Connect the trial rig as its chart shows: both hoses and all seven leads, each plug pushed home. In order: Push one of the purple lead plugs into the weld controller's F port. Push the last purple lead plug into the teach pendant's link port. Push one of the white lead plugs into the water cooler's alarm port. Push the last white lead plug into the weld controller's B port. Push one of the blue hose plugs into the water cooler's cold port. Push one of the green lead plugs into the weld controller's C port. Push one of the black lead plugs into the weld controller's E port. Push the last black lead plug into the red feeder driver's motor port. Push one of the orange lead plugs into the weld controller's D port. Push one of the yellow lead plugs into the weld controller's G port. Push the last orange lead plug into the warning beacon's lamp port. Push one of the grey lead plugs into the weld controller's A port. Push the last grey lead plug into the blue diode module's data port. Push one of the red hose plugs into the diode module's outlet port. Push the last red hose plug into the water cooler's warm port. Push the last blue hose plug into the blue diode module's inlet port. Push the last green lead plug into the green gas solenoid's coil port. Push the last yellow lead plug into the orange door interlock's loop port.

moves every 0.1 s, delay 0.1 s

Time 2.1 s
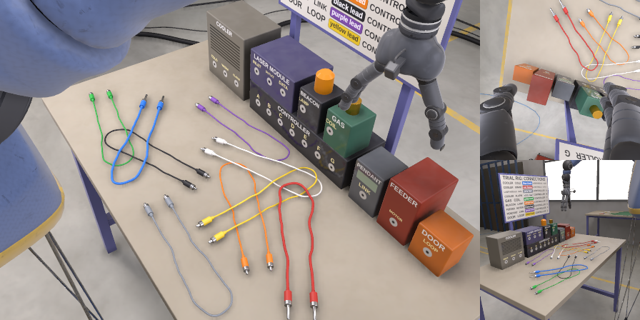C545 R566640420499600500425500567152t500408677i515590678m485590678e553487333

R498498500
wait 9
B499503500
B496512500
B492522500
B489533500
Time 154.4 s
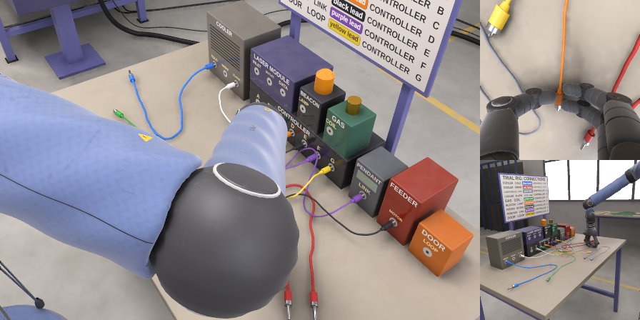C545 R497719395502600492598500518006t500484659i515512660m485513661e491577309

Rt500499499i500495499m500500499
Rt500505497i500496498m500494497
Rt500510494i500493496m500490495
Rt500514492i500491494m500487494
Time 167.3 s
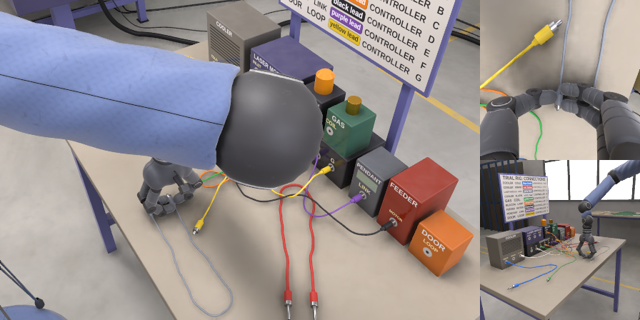C545 R454719434495600507414500449004t500484659i515509660m485512660e500578343

Rt500508496m500493497
hold
R499497500t500509495i500494497m500492496
R499493500
R499486500
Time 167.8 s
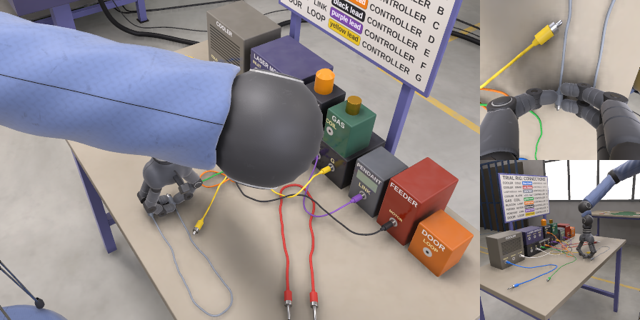C545 R455718434495600507414500449004t500484659i515509660m485512661e500578343

R499479502500502500500t500510494i500493496m500491495
R501472506500506500500
R505466513500510500500t500511494i500492496m500490495
R510463520500514500500e503482508
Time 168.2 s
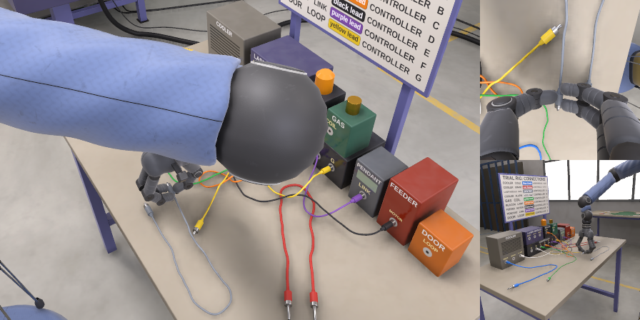C545 R456706437496600508410500457004t500484659i515509660m485512661e501573342

R514462530499519500500t500512493i500491495m500489494
R516464540499522500500
R517473548500525500500t500513492m500488494
R517483552500527500500e503495543
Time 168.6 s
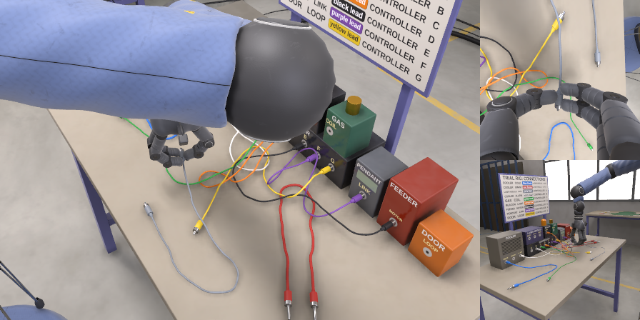C545 R463692454499600509401500490004t500484659i515509660m485512661e503567353

R516491553499527500500t500514491i500490494
R515495556500527499500
R516500555500528499500
R518504553500528499500e495508548
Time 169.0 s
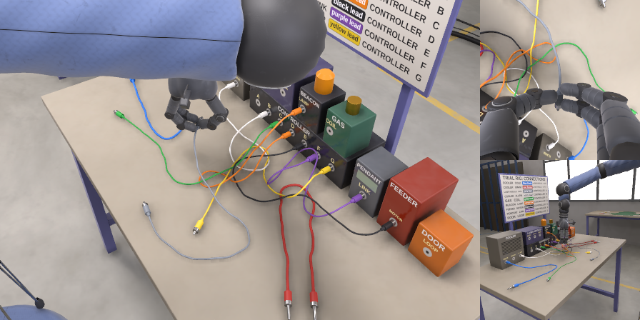C545 R471690479502600508405499532004t500484659i515509660m485512661e502568376

R522510549501527499500e493510545
R526515547501526499500e492513540
R529520541501524499500
R529523536501521499500
